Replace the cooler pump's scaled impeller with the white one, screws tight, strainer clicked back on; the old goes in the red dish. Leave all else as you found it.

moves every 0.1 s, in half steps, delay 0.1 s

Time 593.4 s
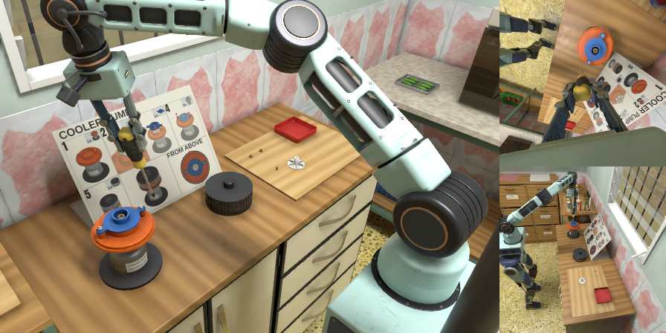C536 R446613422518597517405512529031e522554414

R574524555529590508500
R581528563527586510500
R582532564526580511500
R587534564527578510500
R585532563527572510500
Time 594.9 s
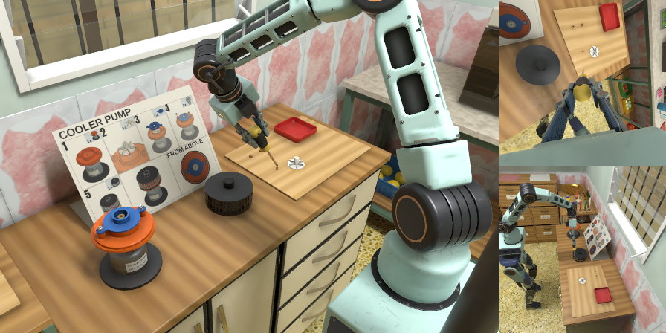C536 R513640474540583539573446542031e555536417

R585534563541564522500
R585536563541562525500
R583534562543560526500
R585534563543560526500
R585534563543560526500e509518526
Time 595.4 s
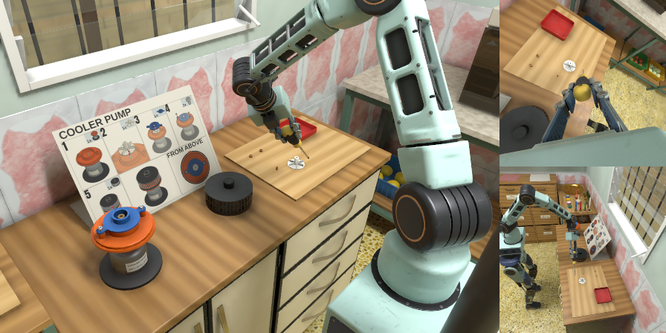C536 R536650491545577544589463474031e558538420

R584534565545558527500e511522530
R574532558541552525500e507522527
R564530548536544521500e503524524
R543534533527530514500e499524522
R521540515514514508507
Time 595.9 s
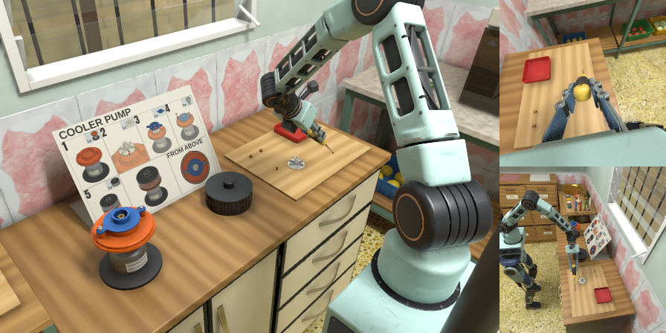C536 R555659506551571548571497430031e559544428

R502542501505504503500
R490546490499502504500
R481550482495500507500
R476554475491500509500
R476562475487500511500
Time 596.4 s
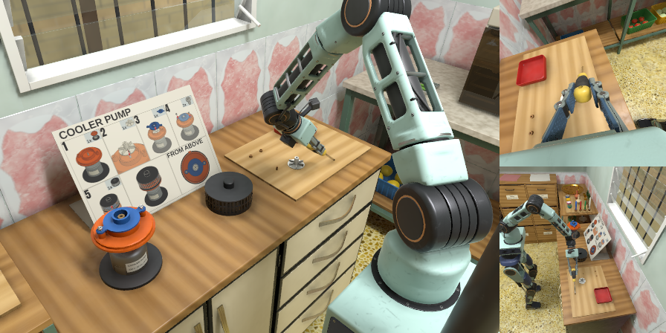C536 R552672503549573547570500428031e556550432

R480560480489500512500
R484558484490498510500
R487558488491498509500
R489550492
R493534495498500503500
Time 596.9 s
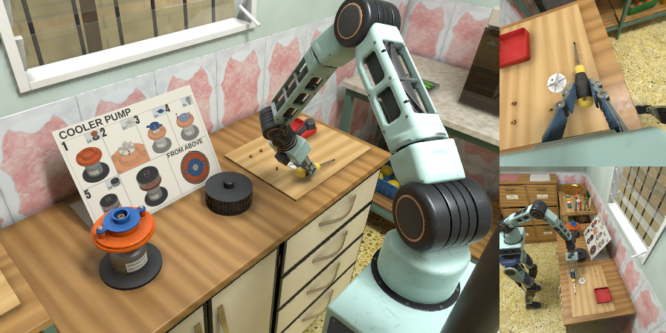C536 R548687499543580541570499428032e555558437

R497516498
hold
hold
hold
R501500498500500500528
hold
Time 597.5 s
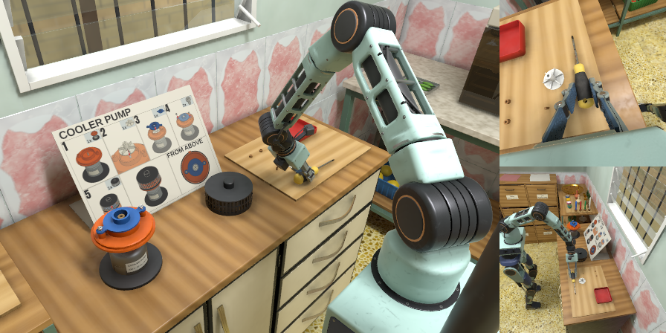C536 R548689499542581541570500428031e555559438

hold
hold
hold
hold
R495488497
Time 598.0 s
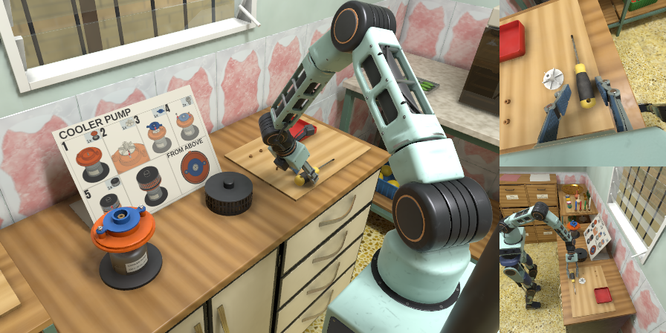C536 R548689498542581541570500428060e555559438

R487466488
R471442475499498502493e509458474
R458426463496494502500
R447430450490484503500
R430444436484470506500
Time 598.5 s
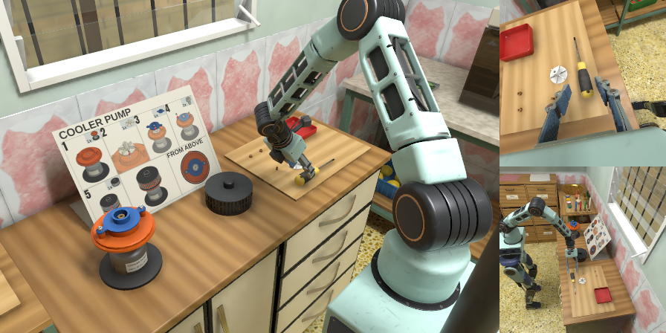C536 R541676492540582541572499431053e557547430

R424460428481458506500
R424470428480452508500
R417474426481448509500e524464466
R417474426484448508500
R419474425486448510500
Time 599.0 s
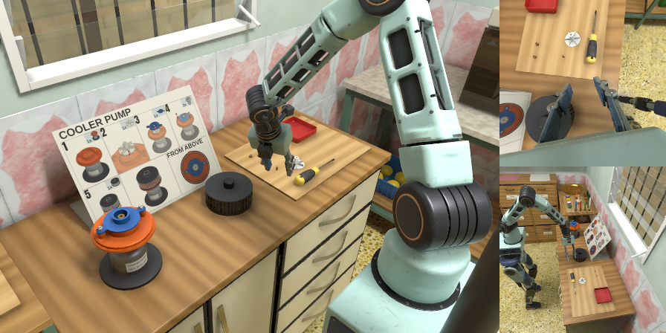C536 R520666472517590539595497468053e562536419

R419474427489448512500
R417472426492446511500
R419472425495446511500
R417472426499446512500e513482472
R417472426503446512500e510484475
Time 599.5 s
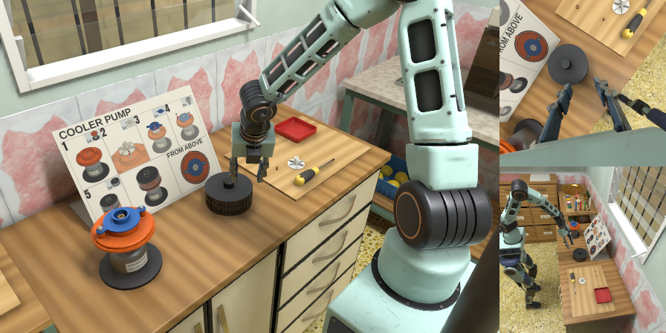C536 R499658452490593535598505517053e565529409

R419472425505446513500
R419472425508448513500
R420472426510448514500
R417472426512448514500
R419472427517450514500e483490473
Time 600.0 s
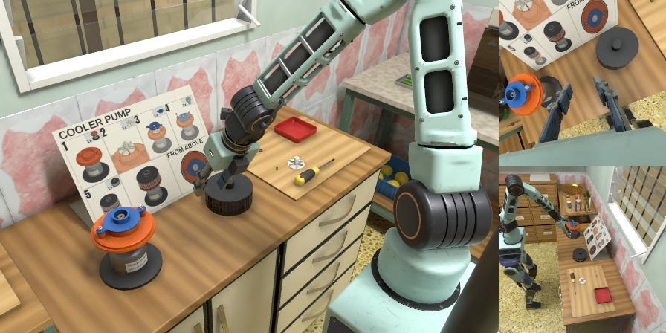C536 R477650432462588530577512563053e563525401

R421474424518452516500e484498488
R425474427521454515500e489506509
R425474429523456516500
R433476440521462515500
R448480456516472512500
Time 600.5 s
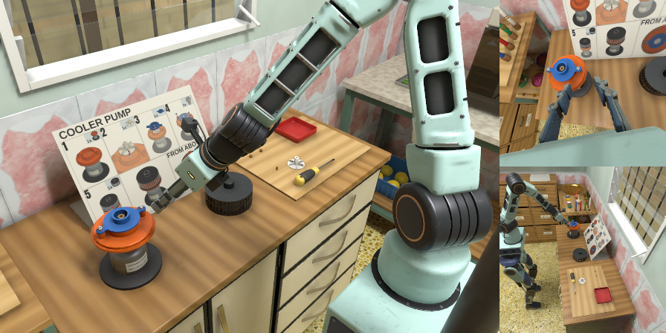C536 R456643411439575525542504591053e558527403

R470488476510484507500
R487494491
hold
R500500500
hold
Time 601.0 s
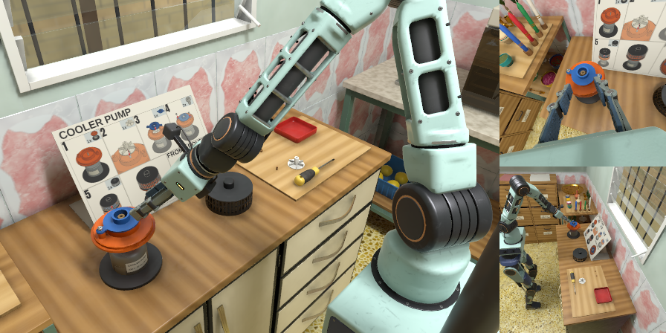C536 R451641407434571523533500595053e557528405

R492506504
R477514511
R458526517
R445532522
R448534522502500501500
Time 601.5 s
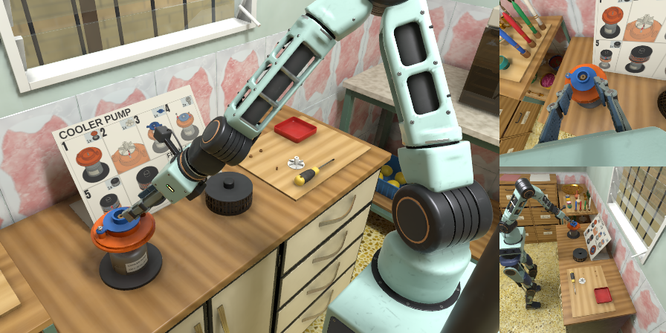C536 R443646410434571523533500595053e550534412

R456534517
R466530513
R476524510
R485516507
hold
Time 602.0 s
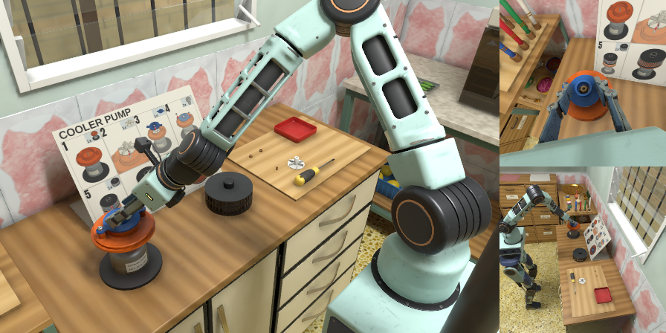C536 R434653413433571523533500594053e541543419

hold
hold
R498500499500500500460
R498500499500500500460
R500500500500500500460
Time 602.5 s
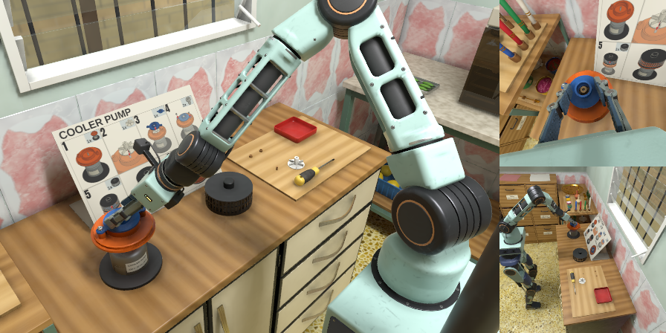C536 R434653413433571523533500594046e541544419

R500500500500500500460
R500500500500500500490
R500500500500500500490
R500500500500500500490
hold
